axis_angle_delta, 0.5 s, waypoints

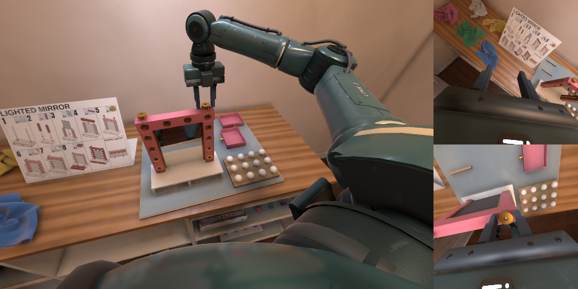R 519 -298 321, 0 0 -100, -34 -94 0, 37. L 460 272 492, 70 6 -71, 9 -100 0, 54. Base. Head -35 44. Camera 96 -47 610, 59 -41 -70, -57 -82 0

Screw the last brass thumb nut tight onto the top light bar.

right position: 0.0 0.0 0.0; rotation: 0.00 0.00 1.00 35.6; gripper: 1.6
left position: 0.0 0.0 -0.1; rotation: -0.91 0.38 -0.18 0.3
base: 0.0 0.0 0.0
